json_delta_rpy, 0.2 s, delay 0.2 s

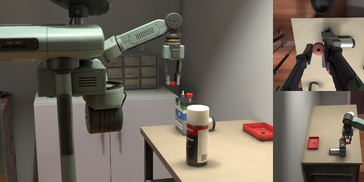R 554 302 211, 0 0 -100, 100 -1 0, 24. Base. Camera 93 -1206 486, 20 96 -20, 98 -20 -1

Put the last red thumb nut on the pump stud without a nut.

{"arm": {"position": {"x": 13.4, "y": -6.3, "z": -2.0}, "rotation": {"roll": -0.1, "pitch": -0.1, "yaw": 17.6}, "grip": 0.00}}
